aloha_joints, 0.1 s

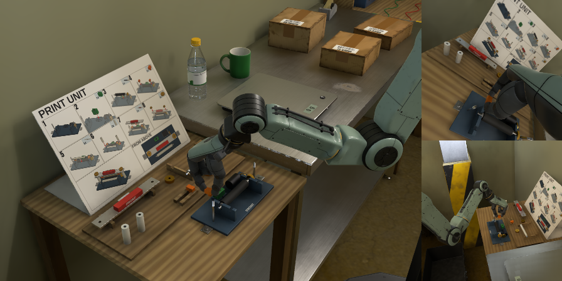R joints 1 17 102 -23 -96 42, 630 -77 44, -6 8 -100, 63 -77 -10, 7, tips 20 38 148, 21 74 150, 8 54 76, -13 52 68. Torso joints 718. Base. Camera 815 840 813, -17 -81 -56, -98 22 -2
[0.025, 0.294, 1.775, -0.408, -1.682, 0.734, 0.06, 0.020, 0.038, 0.148, 0.021, 0.074, 0.150, 0.008, 0.054, 0.076, -0.013, 0.052, 0.068, 0.718, 0.000, 0.000, 0.000]

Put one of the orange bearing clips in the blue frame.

[0.003, 0.258, 1.818, -0.392, -1.725, 0.741, 0.00, 0.021, 0.048, 0.146, 0.023, 0.064, 0.147, 0.008, 0.054, 0.075, -0.013, 0.052, 0.068, 0.718, 0.000, 0.000, 0.000]
